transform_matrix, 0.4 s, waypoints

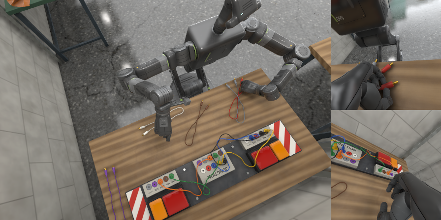R 422 -470 1042, 0 0 -100, 92 -38 0, 15, tips 17 26 107, 17 68 108, 6 43 74, -10 40 66, -22 39 59. L 328 167 815, -15 29 -95, 89 46 0, 0, tips 18 -35 105, 19 -57 107, 6 -44 66, -10 -41 59, -21 -40 53. Base. Camera 552 -508 1781, -30 9 -95, 40 91 -4
right matrix: 0.384 0.923 -0.003 0.422 0.923 -0.384 0.001 -0.470 0.000 -0.003 -1.000 1.042; gripper: 0.015; thumb: 0.017 0.026 0.107; index: 0.017 0.068 0.108; middle: 0.006 0.043 0.074; ring: -0.010 0.040 0.066; little: -0.022 0.039 0.059
left matrix: -0.439 0.886 -0.151 0.328 0.838 0.464 0.287 0.167 0.324 -0.001 -0.946 0.815; gripper: 0.000; thumb: 0.018 -0.035 0.105; index: 0.019 -0.057 0.107; middle: 0.006 -0.044 0.066; ring: -0.010 -0.041 0.059; little: -0.021 -0.040 0.053
base: 0.000 0.000 0.000

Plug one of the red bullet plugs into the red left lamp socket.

right matrix: 0.384 0.923 -0.002 0.422 0.923 -0.384 0.000 -0.470 -0.001 -0.002 -1.000 1.042; thumb: 0.017 0.025 0.107; ring: -0.010 0.041 0.065; little: -0.021 0.039 0.059
left matrix: -0.437 0.888 -0.146 0.329 0.839 0.461 0.289 0.166 0.323 0.004 -0.946 0.841; thumb: 0.020 -0.056 0.092; index: 0.023 -0.035 0.092; middle: 0.006 -0.045 0.062; ring: -0.010 -0.042 0.056; little: -0.022 -0.042 0.050
